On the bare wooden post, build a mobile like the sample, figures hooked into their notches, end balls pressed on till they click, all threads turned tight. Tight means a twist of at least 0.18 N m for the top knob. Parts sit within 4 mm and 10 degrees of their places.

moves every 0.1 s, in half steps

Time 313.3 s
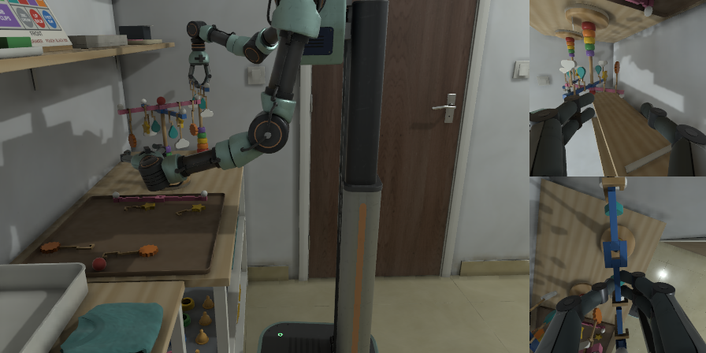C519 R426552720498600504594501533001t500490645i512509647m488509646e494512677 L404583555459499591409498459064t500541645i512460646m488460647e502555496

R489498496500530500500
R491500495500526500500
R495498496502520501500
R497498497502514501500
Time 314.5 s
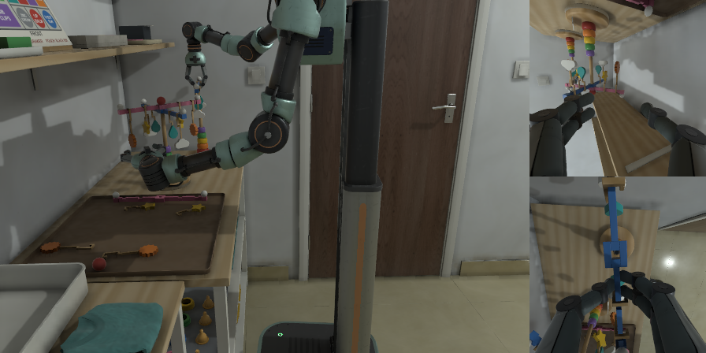C519 R423553720501600504599499511001t500490645i512509647m488509646e488511674 L404583555460499591409498460064t500541645i512460646m488460647e502555496

R503498497502502494500
hold
R503498497
R503498497500500500500
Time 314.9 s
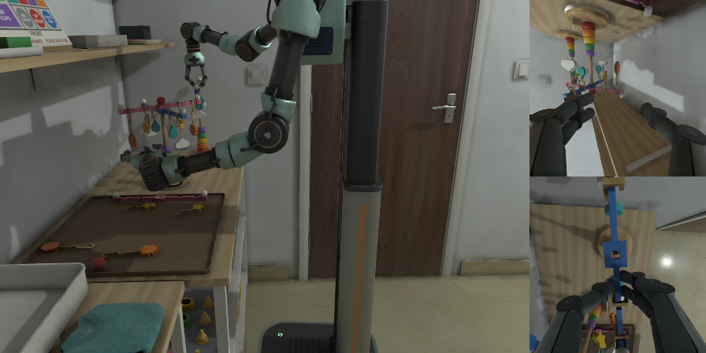C519 R423553720503600505599496511001t500490645i512509647m488509646e487510674 L404583555460499591409498460064t500541645i512460646m488460647e502555496

Rt500524486i500478488m500481490
hold
hold
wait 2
R503496499
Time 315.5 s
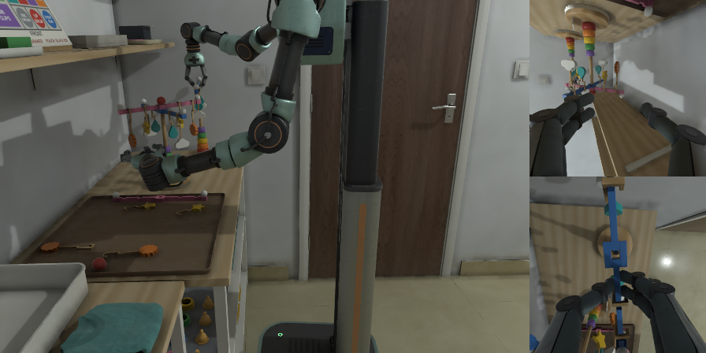C519 R423553720503600504599496511001t500490645i512509647m488509646e486510673 L404583555460499591409498460064t500541645i512460646m488460647e502555496

hold
hold
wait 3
R503498497
R505502498
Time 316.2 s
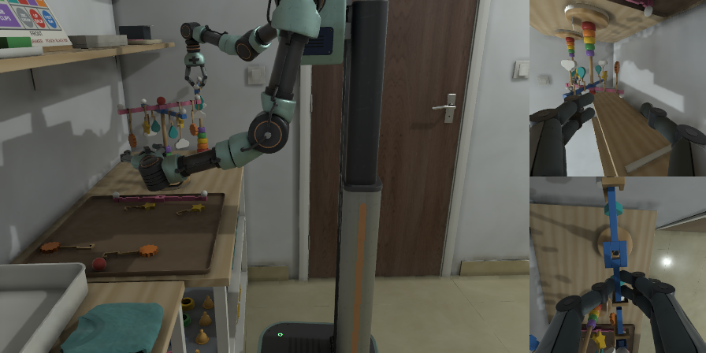C519 R423553720503600504599496511001t500490645i512509647m488509646e486510673 L404583555460499591409498460064t500541645i512460646m488460647e502555496

R505504498
R503506497
R503508497
R503510497
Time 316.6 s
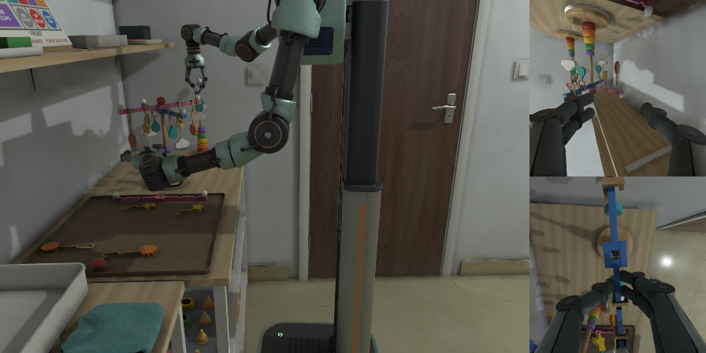C519 R423555720503600504599496511001t500490645i512509647m488509646e486510673 L404583555460499591409498460064t500541645i512460646m488460647e502555496

R503510497
R503508497
R503506497
R503502497
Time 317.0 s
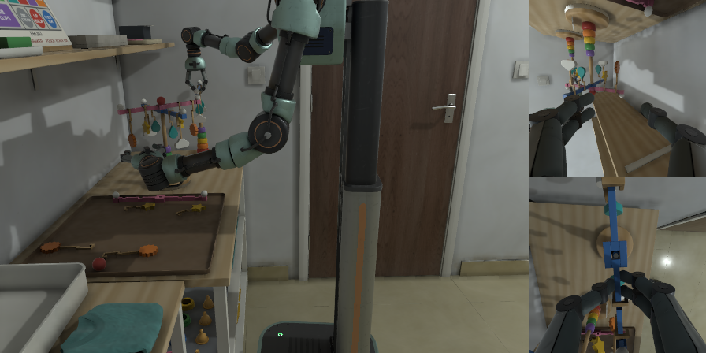C519 R423558720503600504599496511001t500490645i512508647m488509646e487511673 L404583555460499591409498460064t500541645i512460646m488460647e502555496

hold
hold
hold
R503500499
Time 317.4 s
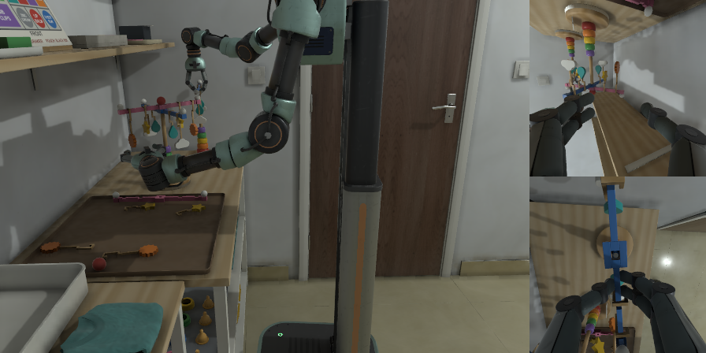C519 R423558720503600504599496511001t500490645i512508647m488509646e487511673 L404583554460499591409498460064t500541645i512460646m488460647e502555496

R503504497
R503510497
R503516497498498499500
R503516497498496499500
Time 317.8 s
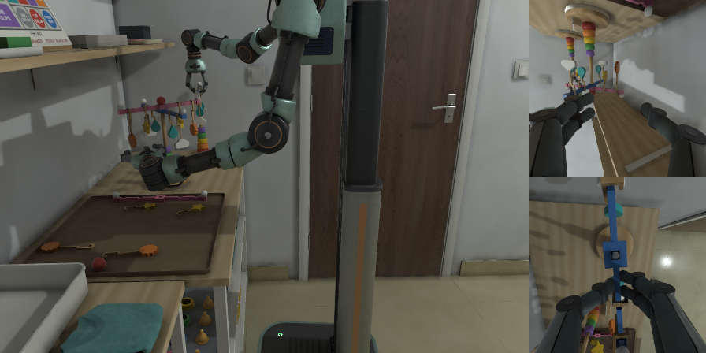C519 R423561720503600504599496511001t500490645i512508647m488509646e487512673 L404583555460499591409498460064t500541645i512460646m488460647e502555496

R505516498
R505514498500498500500
R503510497500498500500
R503506497
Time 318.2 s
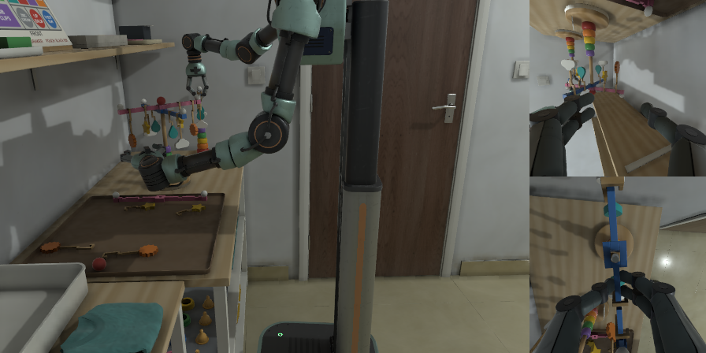C519 R424565720504600503599496513001t500490645i512508647m488509646e487512672 L404583555460499591409498460064t500541645i512460646m488460647e502555496

hold
hold
hold
hold
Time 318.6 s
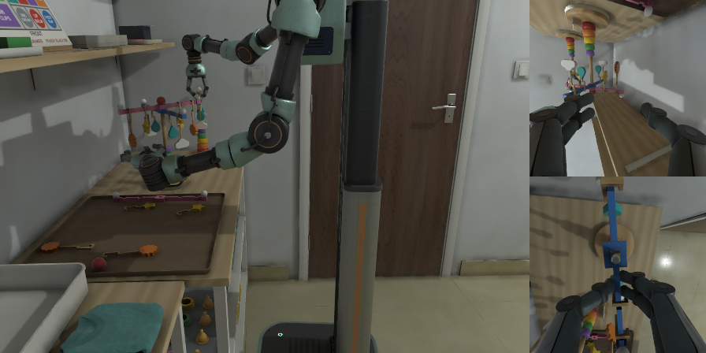C519 R424565720504600503599496513001t500490645i512508647m488509646e487513672 L404583555460499591409498460064t500541645i512460646m488460647e502555496

hold
R503498497t500514493i500487494m500489495
Rt500501500i500499500m500499500
Rt500499500i500501500m500501500
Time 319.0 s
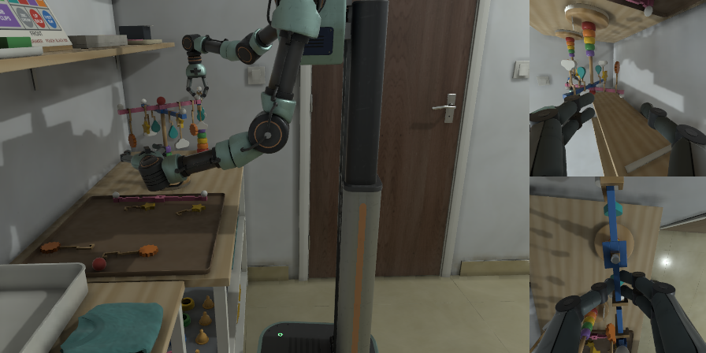C519 R424565720504600503599496513003t500489645i512509647m488509646e487513672 L404583555460499591409498460064t500541645i512460646m488460647e502555496

Rt500498500i500502500m500502500
Rt500497499i500503499m500503499
Rt500493500i500508500m500507500
Rt500491500i500509500m500509500
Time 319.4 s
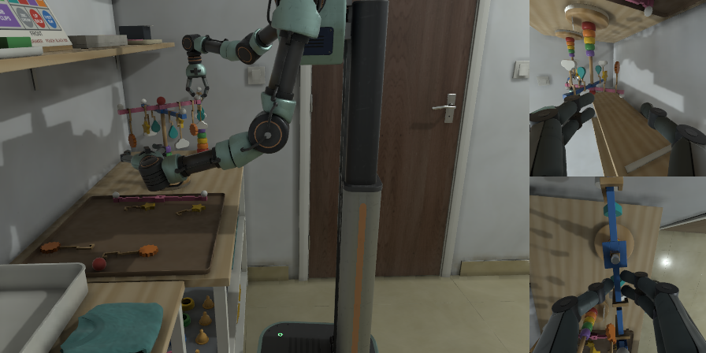C519 R424565720504600503599496513011t500485645i512513647m488513646e487513672 L404583555460499591409498460064t500541645i512460646m488460647e502555496

Rt500494500
Rm500504500
hold
hold
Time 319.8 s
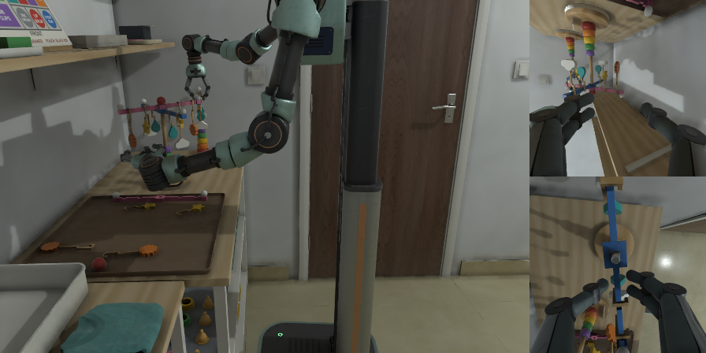C519 R424565720504600503599496513023t500479645i512520647m488520646e487513672 L404583555460499591409498460064t500541645i512460646m488460647e502555496

R503496497
hold
hold
hold
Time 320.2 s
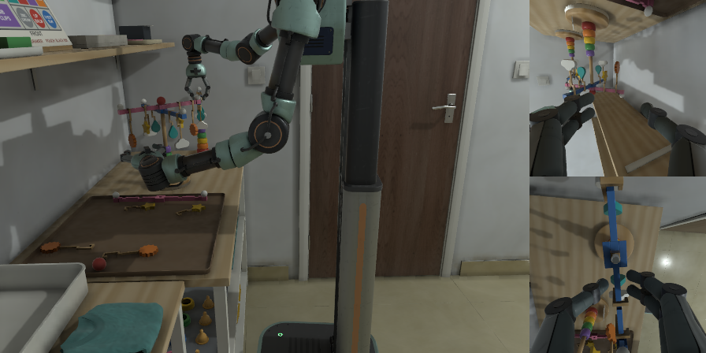C519 R424565720504600503599496513024t500479645i512520647m488520646e487513672 L404583555460499591409498460064t500541645i512460646m488460647e502555496

hold
hold
hold
hold
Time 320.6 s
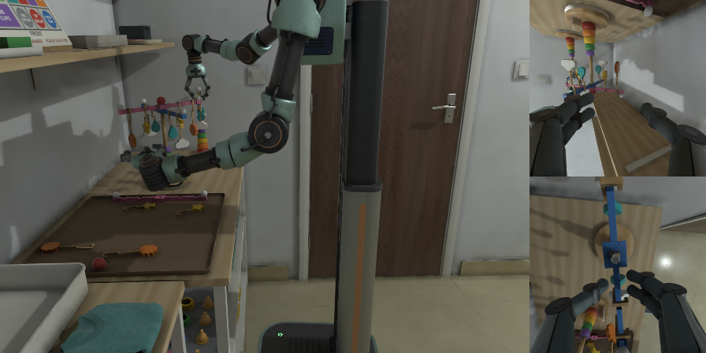C519 R424565720504600503599496513024t500479645i512520647m488520646e487513672 L404583555460499591409498460064t500541645i512460646m488460647e502555496

hold
hold
R503490497 L491488497494500506500
R503482497 L476474496486498514500
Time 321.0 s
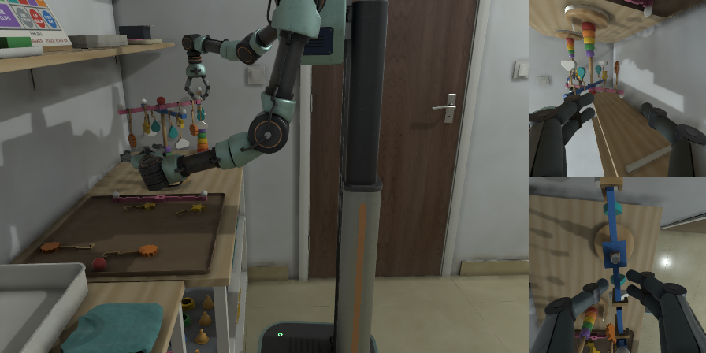C519 R424565720504600503599496513024t500479645i512520647m488520646e487513672 L403582555460500591409496460064t500541645i512460646m488460647e502555495

R501466496 L453450494474494527500
R501456496 L438428491465492539500
R503450497 L429412484461488544500
R503450497 L427406479461486546500
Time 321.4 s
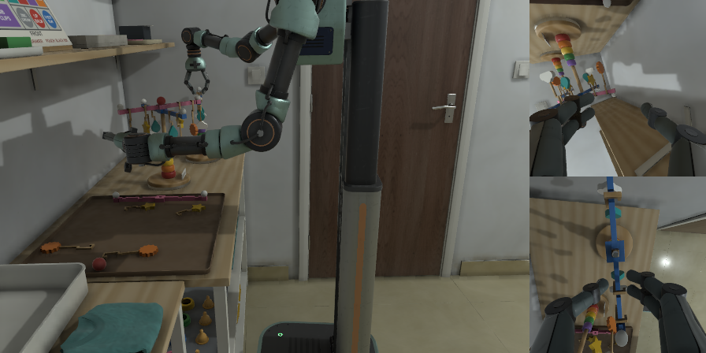C519 R424557720504600504599496513024t500479645i512520647m488520646e487511673 L390569553453510588416464459064t500541645i512460646m488460647e497554495

R503460497 L436406476466484541500
R503474497 L445406474472484539500
R503488497 L465430479479488529500
R503494497 L481456487488492517500
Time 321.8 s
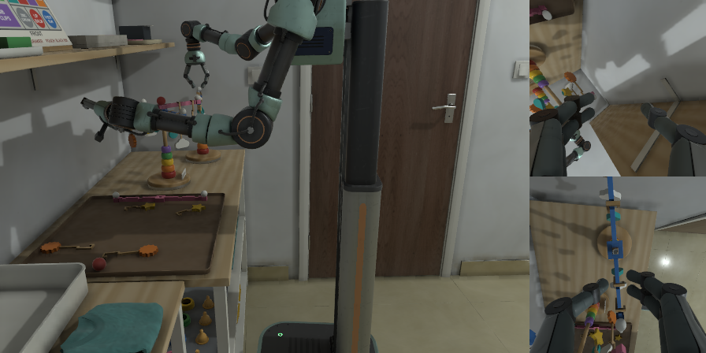C519 R423552720504600504599496513024t500479645i512520647m488520646e486509674 L378551548441514579434435463064t500541645i512460646m488460647e492552495

L492478493495494509500
L499492496
hold
hold
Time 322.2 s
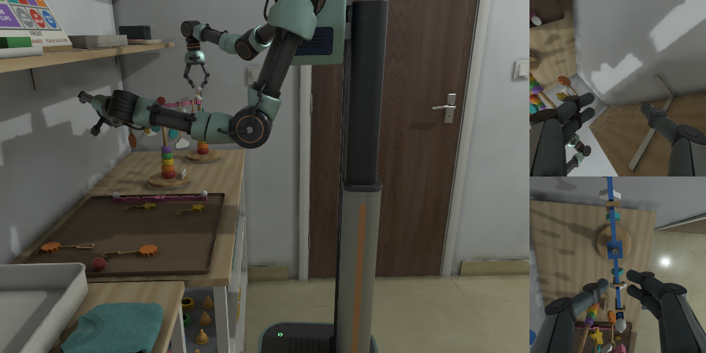C519 R424552720504600503599496513024t500479645i512520647m488520646e486509674 L377548547438514577438431463064t500541645i512460646m488460647e492552495

hold
B494507495
B485518485
B476531475
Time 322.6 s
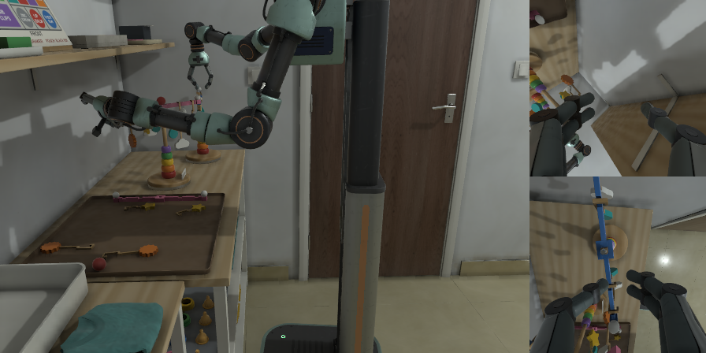C519 R430553720504600503599495510024t500479645i512520647m488520646e491509671 L379549548441515579436431465064t500541645i512460646m488460647e493552492

B469540469
B465545466
B466543467
B473536472
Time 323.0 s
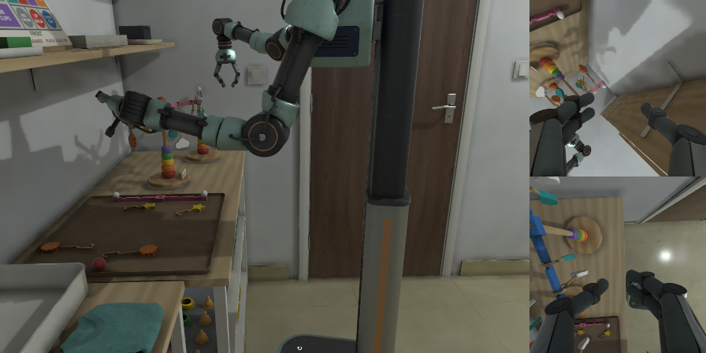C519 R462550707504600504600496501024t500479645i512520647m488520646e515509657 L394548541448513585434431470064t500541645i512460646m488460647e500552478

R492508506498500499500 B481525480
B490512489
hold
hold
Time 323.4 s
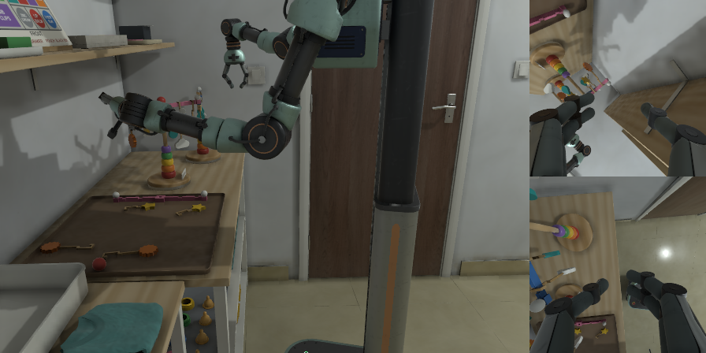C519 R468551705504600503600496498024t500479645i512520647m488520646e522509650 L395549542451514586433431473064t500541645i512460646m488460647e501552473

hold
hold
hold
hold
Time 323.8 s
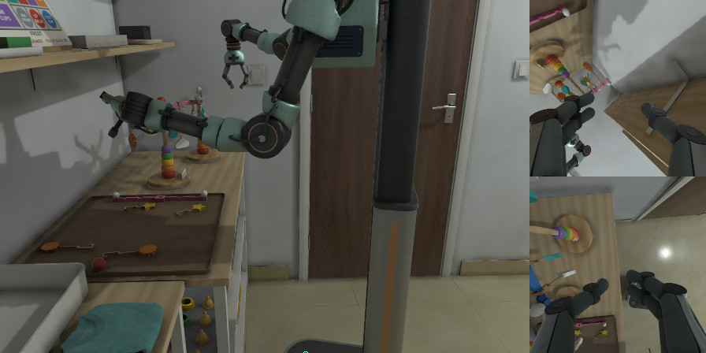C519 R468551706504600503600496498024t500479645i512520647m488520646e523509651 L396548542451514586433431473064t500541645i512460646m488460647e501552473

hold
hold
hold
hold
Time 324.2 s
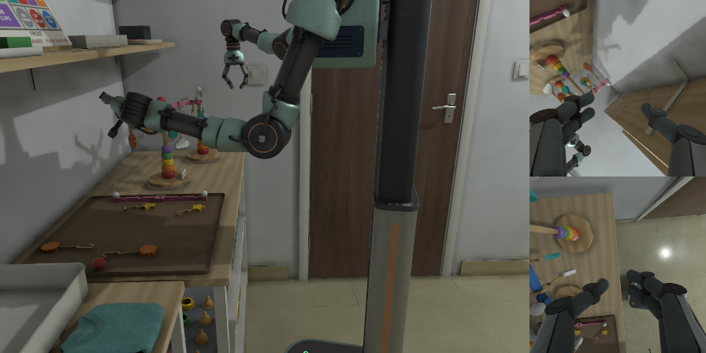C519 R468552706504600502600496498024t500479645i512520647m488520646e523509651 L395549543451514586433431473064t500541645i512460646m488460647e501552473

R504500495 L503500497
R506504494e496508499 L505508493e497508501
R504514495e494518498 L504518495e497520501
R501524496e494528498 L501526496e496530501
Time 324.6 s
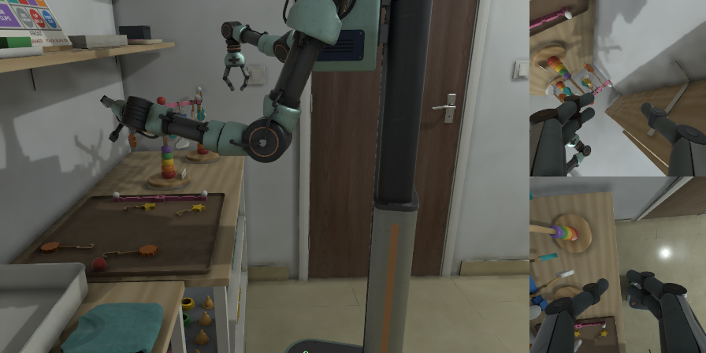C519 R468554706504600503600496498024t500479645i512520647m488520646e523511651 L396552542451514586433431473064t500541645i512460646m488460647e501554473

R501534498e494534498 L500534500e495536502
R501542498e496540499 L501542498e497540501
R501550496e497544497 L503550499e497542501
R504550495e497544497 L503550497e497542501
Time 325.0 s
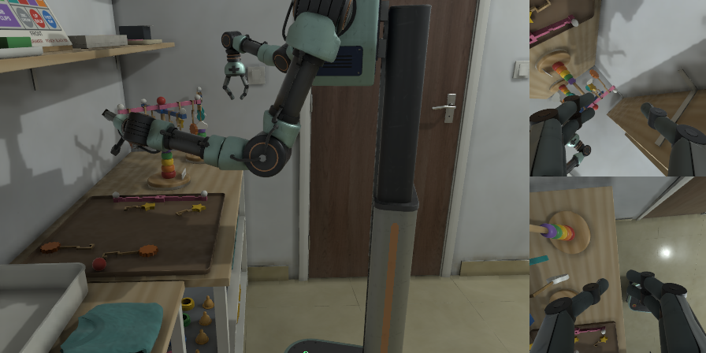C519 R468565706504600502600496498024t500479645i512520647m488520646e523520651 L395562543451514586433431473064t500541645i512460646m488460647e501563473

R503542497e496542499 L501544496e497540501
R503536497e496540499 L501540496e496540501
R503536497e496540499 L501538496e497540501
R503540497e496540499 L501540496e497540501
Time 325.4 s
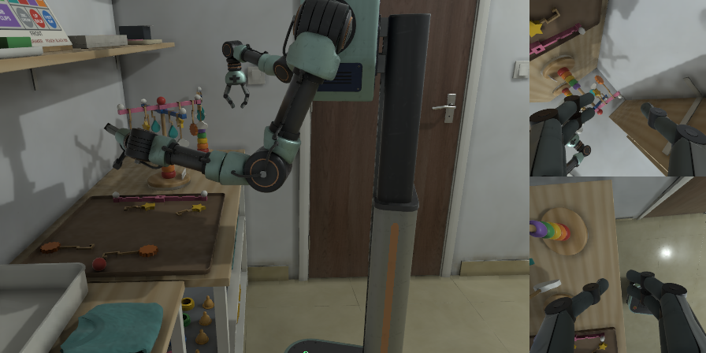C519 R468574706504600503600496498024t500479645i512520647m488520646e523529650 L395571542451514586433431473064t500541645i512460646m488460647e501572473

R501540496e494540498 L501540496e497540501
R501534496e494538498 L503536497e497540501
R501536496e494538498 L503538497e497540501
R503538497e496538499 L501540498e497540501
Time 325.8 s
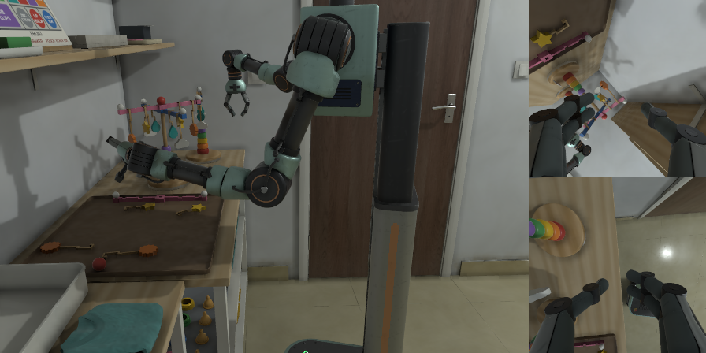C519 R468583706504600502600496498024t500479645i512520647m488520646e523538650 L396580542451514586433431473064t500541645i512460646m488460647e501581473

R503536497e496538499 L501536498e495538502
R503538499e496538499 L503538499e497540501
R501536498e494538498 L503538497e497540501
R501540496e496540499 L501542496e497542501
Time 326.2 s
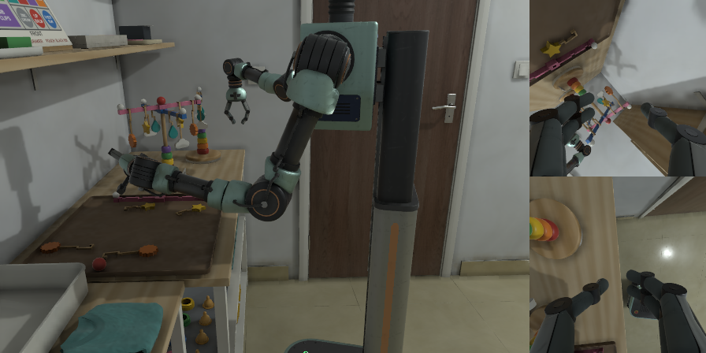C519 R468592706504600502600496498024t500479645i512520647m488520646e523546650 L396589542451514586433431473064t500541645i512460646m488460647e501589473

R501536496e496540499 L501538496e496540501
R503536497e496540499 L501538498e497540501
R503538497e496540499 L501538498e497540501
R503540497e496542499 L503540499e497542501
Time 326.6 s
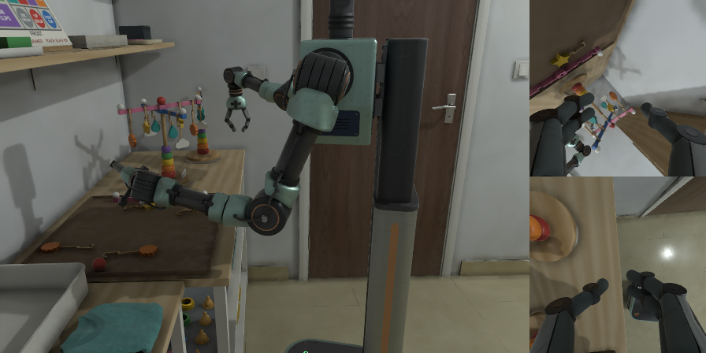C519 R468601706504600502600496498024t500479645i512520647m488520646e523556650 L395598542451514586433431473064t500541645i512460646m488460647e501598473

R501538496e496542499 L503540499e497542501
R501540496e496540499 L501542496e497542501
R501540496e496542499 L501540496e497542501
R503538497e496540499 L501538496e497540501
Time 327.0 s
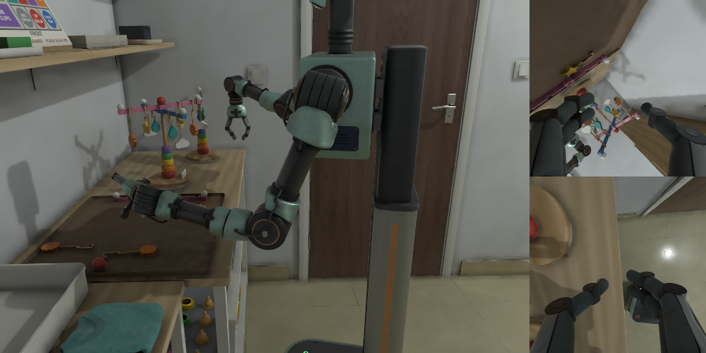C519 R468609706504600502600496498024t500479645i512520647m488520646e523565650 L395606542451514586433431473064t500541645i512460646m488460647e501608473

R503538497e496540499 L503538499e497540501
R503534499e496538499 L503536499e497540501
R501524498e494534500 L501526498e496540501
R501516496e496526501 L501518498e496528501
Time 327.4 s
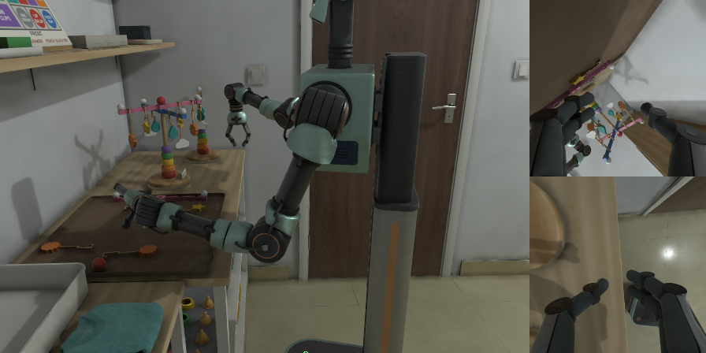C519 R468617706504600502600496498024t500479645i512520647m488520646e523573651 L395614542451514586433431473064t500541645i512460646m488460647e501616473

R503506497 L501508496e496512501
R503500497
hold
hold
hold
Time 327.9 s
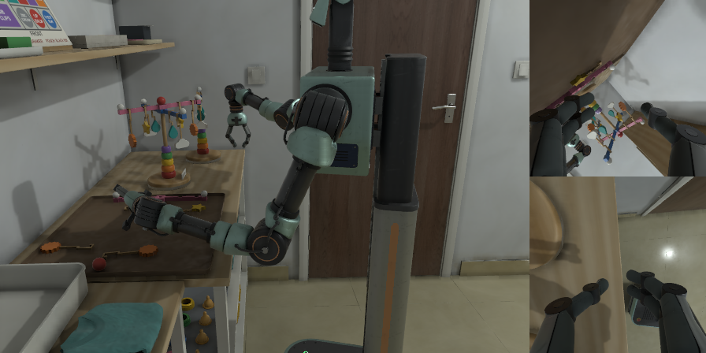C519 R468617706504600503600496498024t500479645i512520647m488520646e523575651 L396615542451514586433431473064t500541645i512460646m488460647e501618473

R502484507504500501500t500503500i500497500m500497500
R502466518509500503500t500506499i500495499m500495499
R501434532517502506500t500502500i500497500m500497500
R498408542525502507500t500506498i500494498m500495499
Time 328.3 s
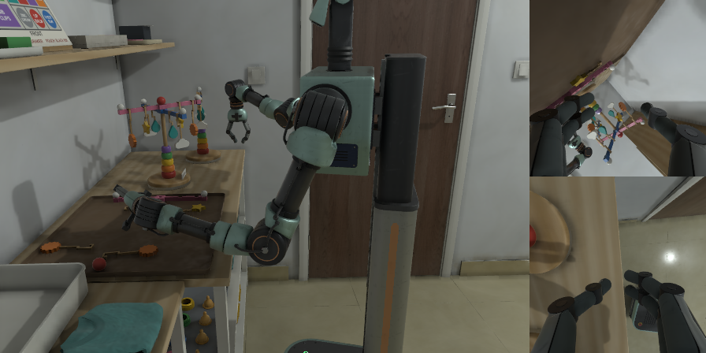C519 R468611710502600509600498497016t500483645i512516646m488517646e523573652 L395615542451514586433431473064t500541645i512460646m488460647e501618473

R491388544531498509500t500499501i500501500m500500501
R481384531532494511500i500501500
R467380516531492513500 L501498498
R456384497531488513500m500501500
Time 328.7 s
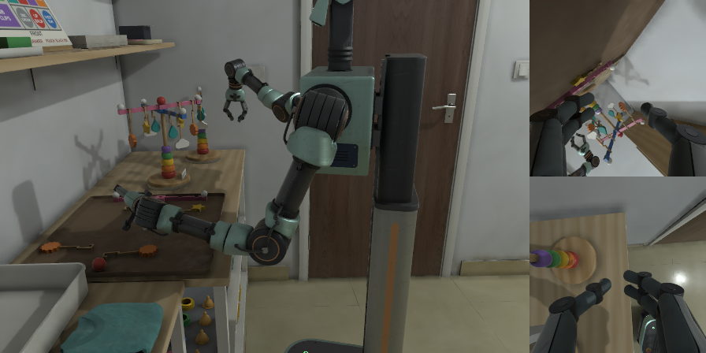C519 R463586718493595531600507501017t500482645i512516646m488516647e520567653 L395615542451514586433431473064t500541645i512460646m488460647e501618473

R444390478531484515500
R437396461531480515500
R434406447527478514500
R431416436523476514500
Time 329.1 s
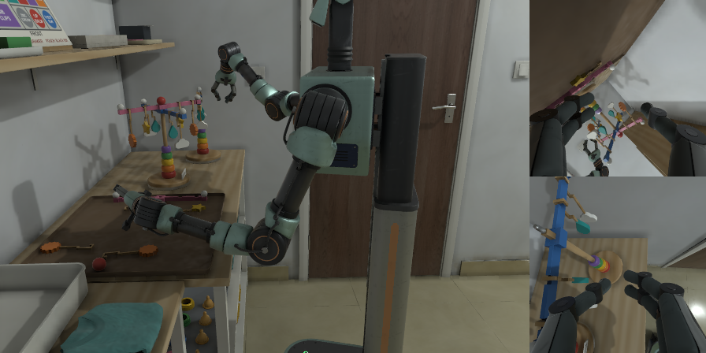C519 R450564712478585549597515517017t500482646i512516646m488517647e513565649 L395615542451514586433431473064t500541645i512460646m488460647e501618473

R431424425521474514500
R430430414521474514500
R436438405518474515500
R440444400516472514500
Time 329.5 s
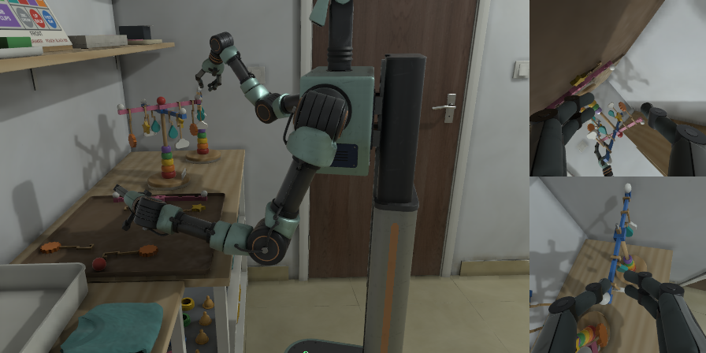C519 R434549694460574554590521538017t500482646i512516646m488517647e504567641 L395615542451514586433431473064t500541645i512460646m488460647e501618473

R443452397515472512500
R444458394513472511500
R449464387511470512500
R452470382509468510500
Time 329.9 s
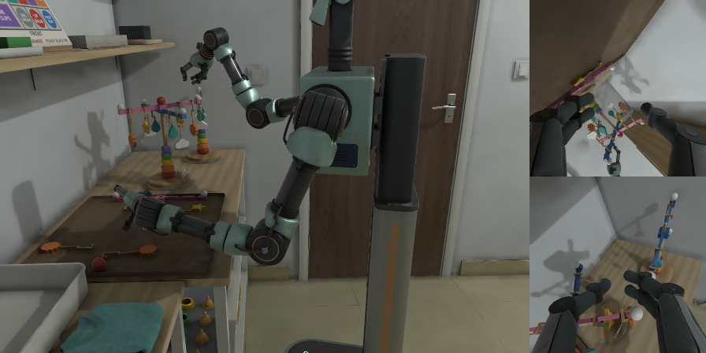C519 R422540671442564551578524558017t500482646i512516646m488517647e496569629 L395615542451514586433431473064t500541645i512460646m488460647e501618473

R458480384508470507500
R461486380506468506500 L503498499
R464494379505468504500
R468502381504468501500
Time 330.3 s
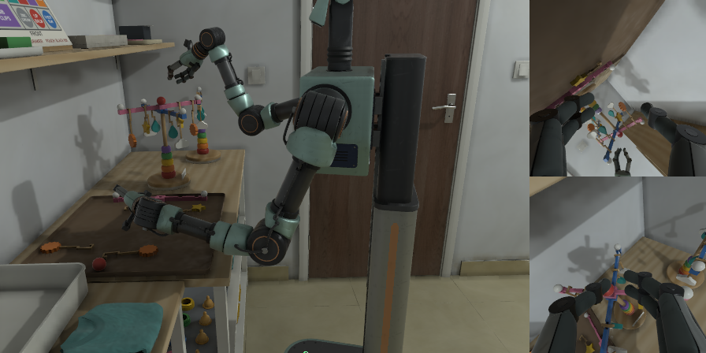C519 R413537646429559539561523576017t500482646i512516646m488517647e489573614 L395615542451514586433431473064t500541645i512460646m488460647e501618473

R468514379503466499500
R468526381502466494500
R469542388500468487500
R471556395500468483500
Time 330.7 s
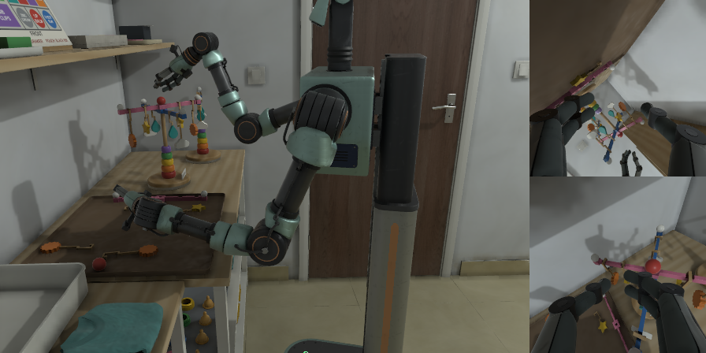C519 R405542620425562522542519589017t500482646i512516646m488517647e486576598 L395615542451514586433431473064t500541645i512460646m488460647e501618473

R474572404501468479500
R476584417500470475500
R480596431500474470500
R484610442501476466500
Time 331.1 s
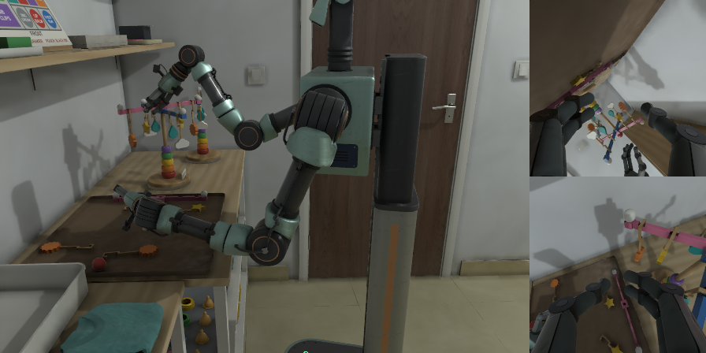C519 R400561601434575507525513596017t500482646i512516646m488517647e487579587 L395615542451514586433431473064t500541645i512460646m488460647e501618473

R494612458504478465500
R501616466502480463500
R510620478503482461500
R517622487503484461500
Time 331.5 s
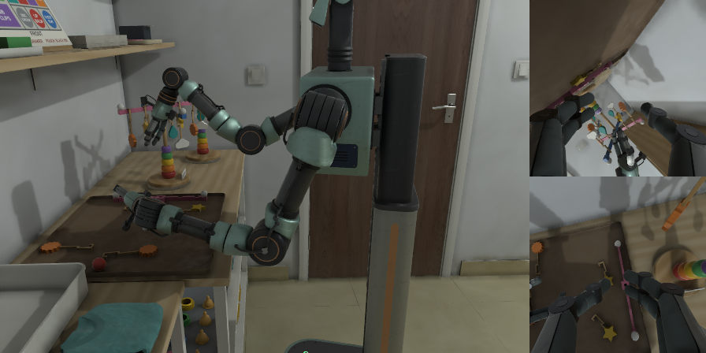C519 R400587593457590501512505599017t500482646i512516646m488517647e488582583 L395615542451514586433431473064t500541645i512460646m488460647e501618473

R525620496501486460500
R532620505502488458500
R540612512501490460500
R545602516502492465500
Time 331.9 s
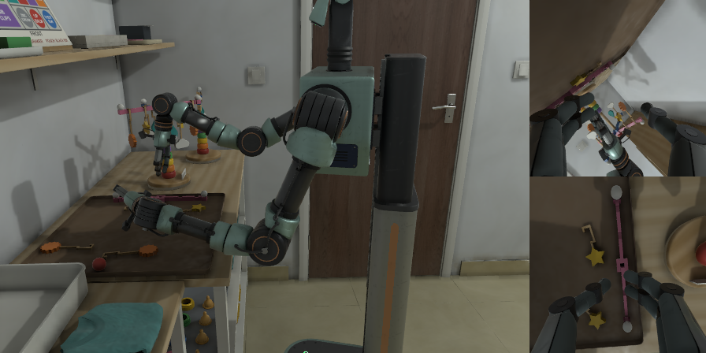C519 R407614594486599500504501600017t500482646i512516646m488517647e489584585 L395615542451514586433431473064t500541645i512460646m488460647e501618473

R536572513500494475500
R526546509502496484500
R513518505501500492500
R508504501
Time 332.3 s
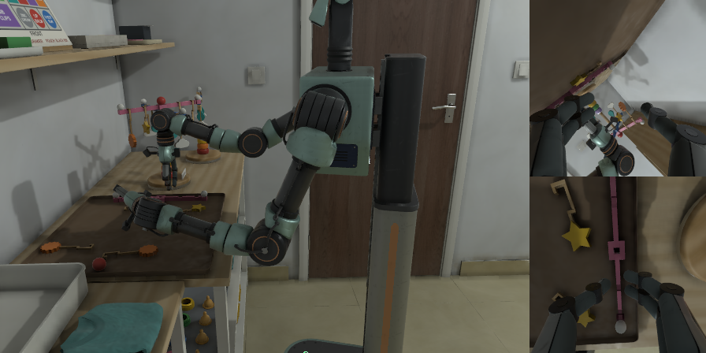C519 R412625596500600500501500600017t500482646i512516646m488517647e490585587 L395615542451514586433431473064t500541645i512460646m488460647e501618473

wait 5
R502498501
hold
hold
hold
R502506501
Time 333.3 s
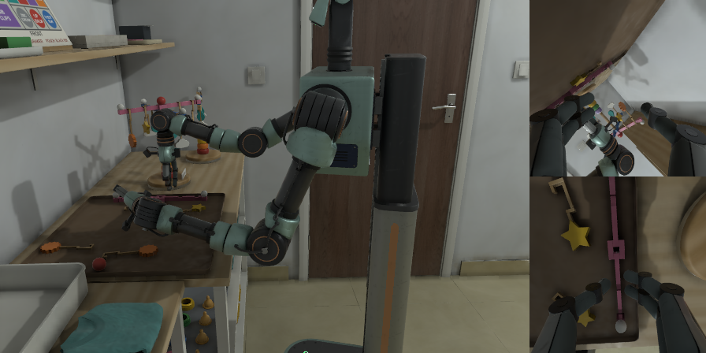C519 R412625596500600500501500600017t500482646i512516646m488517647e490585587 L395615542451514586433431473064t500541645i512460646m488460647e501618473

R502514501499498502500
R502528501
R502536501
R502536501
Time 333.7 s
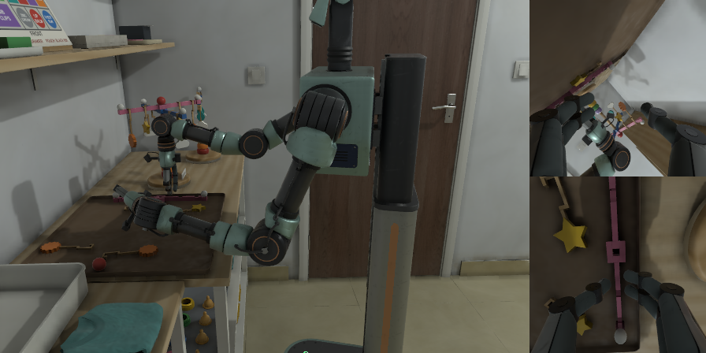C519 R412631596500600500500500600017t500482646i512516646m488517647e491586587 L395615542451514586433431473064t500541645i512460646m488460647e501618473

R502532501
R503524499
R504514499
R503504499
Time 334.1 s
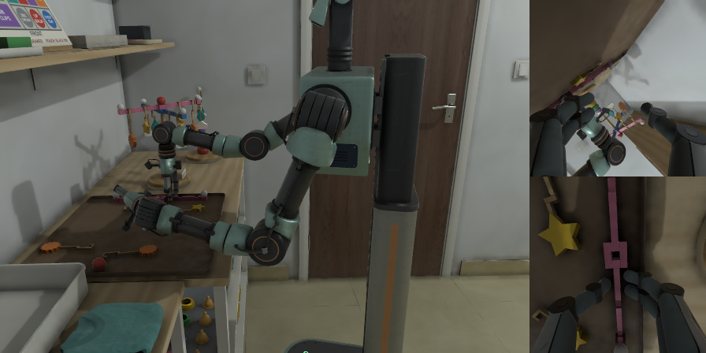C519 R412636596500600500500500600017t500482646i512516646m488517647e491588587 L395615542451514586433431473064t500541645i512460646m488460647e501618473

R502500501
hold
hold
Rt500505500i500496501m500495500
hold
